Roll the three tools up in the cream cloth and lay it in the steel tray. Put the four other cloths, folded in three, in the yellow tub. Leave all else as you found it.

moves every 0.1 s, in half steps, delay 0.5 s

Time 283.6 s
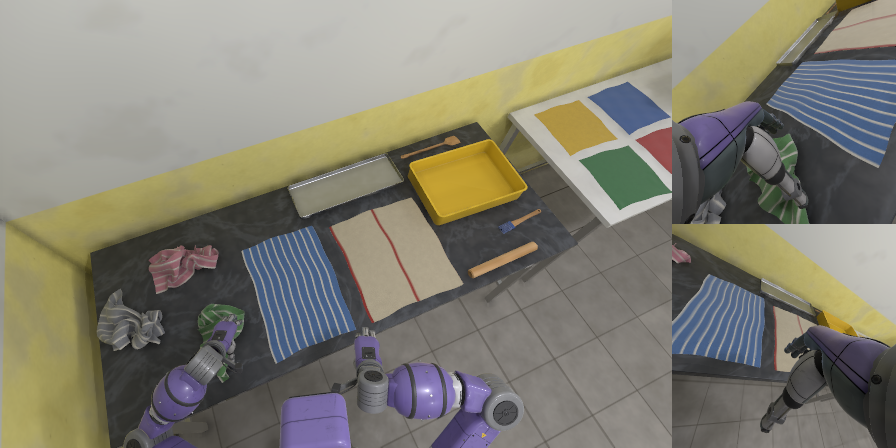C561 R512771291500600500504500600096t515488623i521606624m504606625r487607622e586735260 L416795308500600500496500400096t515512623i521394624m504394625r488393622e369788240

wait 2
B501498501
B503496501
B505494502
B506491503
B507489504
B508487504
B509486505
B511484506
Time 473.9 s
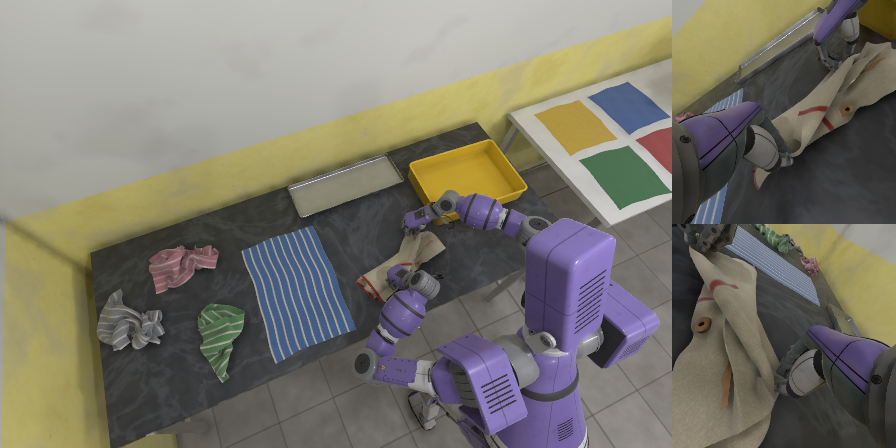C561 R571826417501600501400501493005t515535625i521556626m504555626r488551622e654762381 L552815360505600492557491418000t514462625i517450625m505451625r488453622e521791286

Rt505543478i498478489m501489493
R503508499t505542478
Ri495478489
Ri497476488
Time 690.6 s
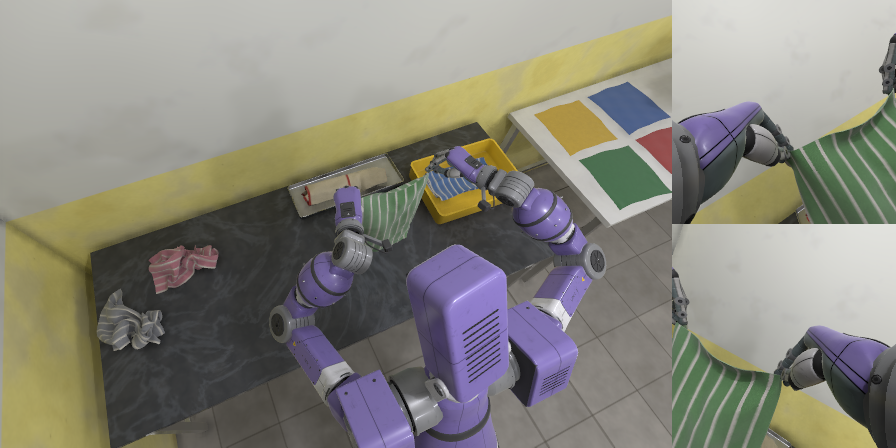C561 R565706405444576534455438565000t514553620i522552626m503548626r488547622e658726343 L509706382506577563514562423000t514453623i522447626m504454625r488453621e468743309

B501490500
B501493500
B501496500
hold
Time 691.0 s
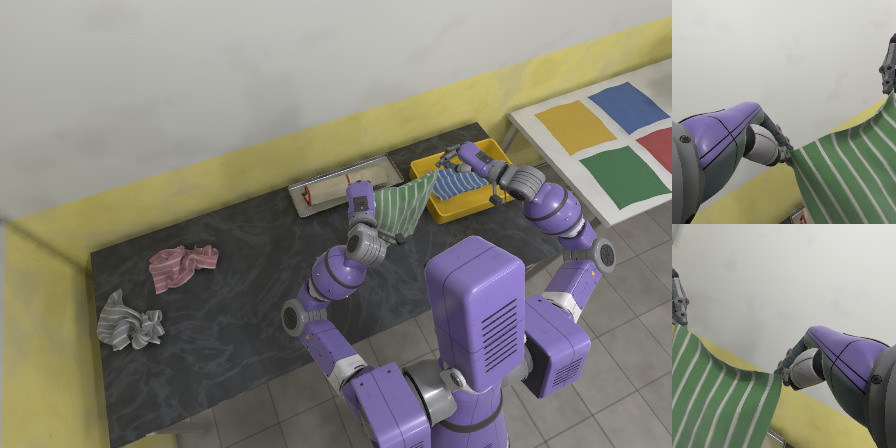C561 R572706408444576534455438565000t514553620i522552626m503548626r488547622e665726346 L516706385506577563514562423000t514453623i522447626m504454625r488453621e475743313

hold
hold
hold
hold
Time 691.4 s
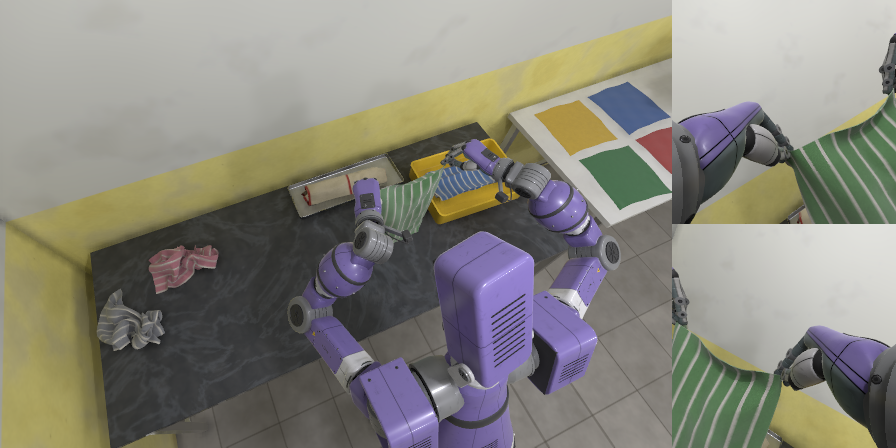C561 R575706410444576534455438565000t514553620i522552626m503548626r488547622e668726348 L519706387506577563514562423000t514453623i522447626m504454625r488453621e478743314

hold
hold
hold
hold
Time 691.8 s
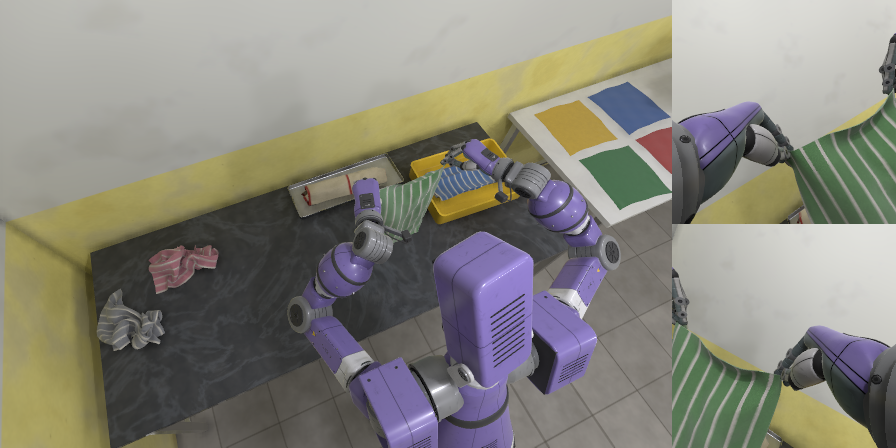C561 R574706410445576534455438565000t514553620i522552626m503548626r488547622e668726348 L518706387506577563514562423000t514453623i522447626m504454625r488453621e478743314

hold
hold
hold
hold
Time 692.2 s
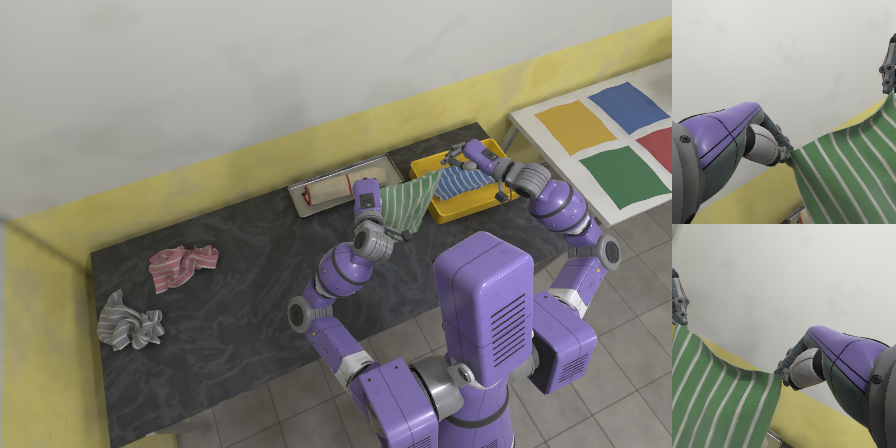C561 R574706410445576534455438565000t514553620i522552626m503548626r488547622e668726348 L518706387506577563514562423000t514453623i522447626m504454625r488453621e478743314

hold
hold
hold
hold
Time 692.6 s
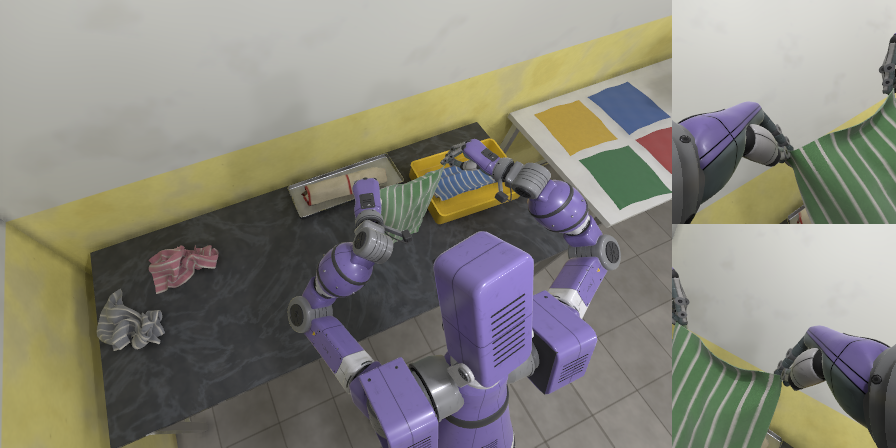C561 R574706410445576534455438565000t514553620i522552626m503548626r488547622e668726348 L518706387506577563514562423000t514453623i522447626m504454625r488453621e478743314

R494500511500502500500 L494500511500498500500
R487500523501504498500 L487500523
R480500538501506496500 L478500537499496502500
R478500545503508497500 L471500545499494502500
R474500550503508497500 L468500552499494502500
R470500555503510497500 L467500556500492500500
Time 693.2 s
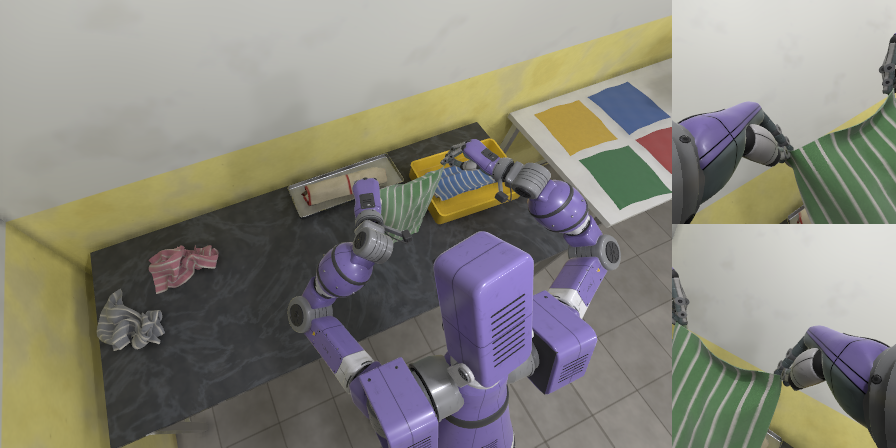C561 R574706410445576534456438565000t514553620i522552626m503548626r488547622e667726348 L518706387506577563514562423000t514453623i522447626m504454625r488453621e478743314

R468500559501510496500 L465498557502492501500
R468500559501510496500 L465500557501492503500
R467500556503512497500 L465500557501494503500
R467500556503512497500 L465500556499494502500
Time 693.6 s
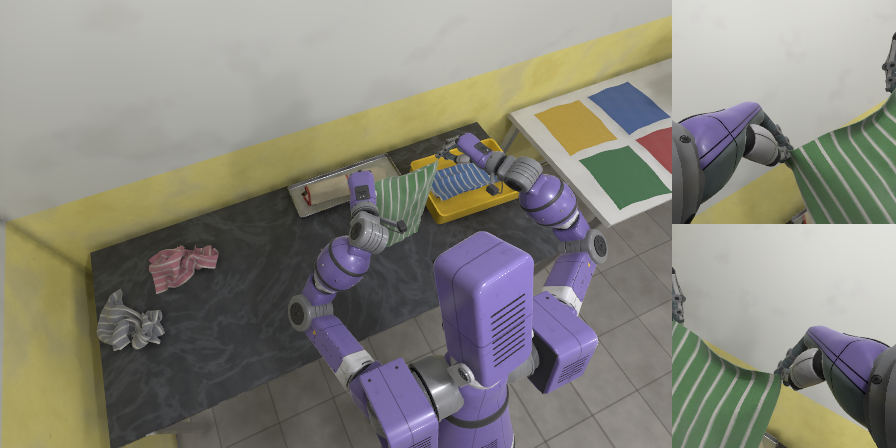C561 R570707419448577537457439566000t514553620i522552626m503548626r488547622e659728355 L513707395503578563516561423000t514453623i522447626m504454625r488453621e478742316

R467500556503510497500 L463500555499492502500
R467502556504510495500 L463498555499490502500
R467504556502512494500 L463504557499490502500
R465504556502512494500 L463504557499490502500
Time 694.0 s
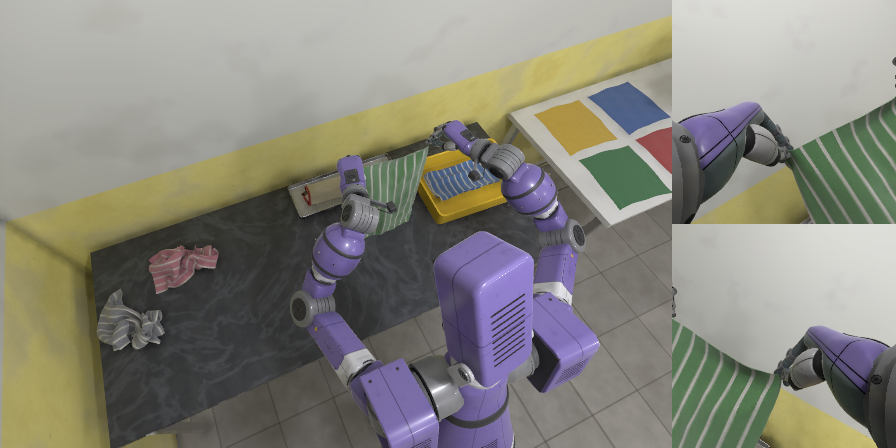C561 R564706431453578541460439569000t514554620i522552626m503548626r488547622e647728363 L506707408499578562520561423000t514453623i522447626m504454625r488453621e480739318

R463508555502512494500e441480515 L463508555497490501500
R461510554500512494500t506523485 L464508553497490503500
R465508549499512496500 L466508547499490504500
R471510540501510496500 L473508541499492502500
